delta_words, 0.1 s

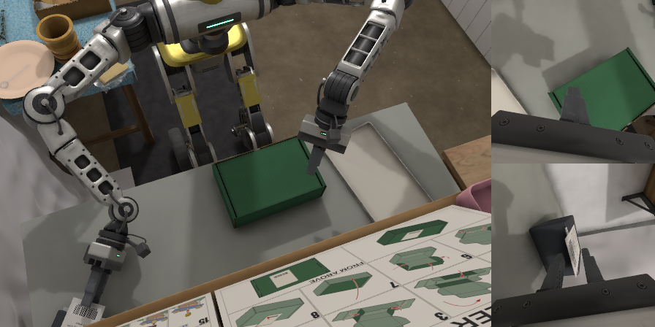R -333 942 110, -25 12 -96, -3 -99 -12, 30. L 165 883 404, -21 82 -54, -93 0 37, 0. Base. Camera 1821, 1 90 43, 100 -1 0

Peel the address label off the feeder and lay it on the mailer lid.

R near 2 tipaway 0 L right 0
